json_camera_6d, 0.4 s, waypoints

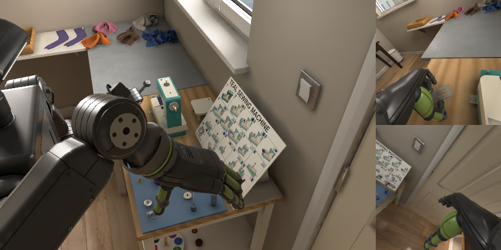R 11 119 509, 1 76 64, 96 -20 22, 96, tips 15 -12 123, 21 106 124, 4 106 125, -13 107 122, -28 104 102. L -255 -50 1487, 20 57 80, 80 38 -47, 27, tips 17 -17 106, 16 -76 107, 6 -44 74, -10 -40 66, -21 -39 59. Base. Camera 930, -1 -77 -64
{"right": {"position": [0.011, 0.119, 0.509], "rotation": [-0.294, -0.613, 0.733, 0.956, -0.198, 0.218], "gripper": 0.096, "thumb": [0.015, -0.012, 0.123], "index": [0.021, 0.106, 0.124], "middle": [0.004, 0.106, 0.125], "ring": [-0.013, 0.107, 0.122], "little": [-0.028, 0.104, 0.102]}, "left": {"position": [-0.255, -0.050, 1.487], "rotation": [0.570, -0.731, 0.375, 0.796, 0.378, -0.472], "gripper": 0.027, "thumb": [0.017, -0.017, 0.106], "index": [0.016, -0.076, 0.107], "middle": [0.006, -0.044, 0.074], "ring": [-0.010, -0.040, 0.066], "little": [-0.021, -0.039, 0.059]}, "base": [0.000, 0.000, 0.000]}

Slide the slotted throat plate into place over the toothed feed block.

{"right": {"position": [0.012, 0.119, 0.509], "rotation": [-0.294, -0.613, 0.733, 0.956, -0.198, 0.218], "gripper": 0.096, "thumb": [0.015, -0.012, 0.123], "index": [0.021, 0.106, 0.124], "middle": [0.004, 0.106, 0.125], "ring": [-0.013, 0.107, 0.122], "little": [-0.028, 0.104, 0.102]}, "left": {"position": [-0.254, -0.038, 1.499], "rotation": [0.569, -0.733, 0.374, 0.797, 0.378, -0.471], "gripper": 0.028, "thumb": [0.016, -0.017, 0.106], "index": [0.016, -0.076, 0.107], "middle": [0.006, -0.044, 0.074], "ring": [-0.010, -0.041, 0.066], "little": [-0.022, -0.039, 0.059]}, "base": [0.000, 0.000, 0.000]}
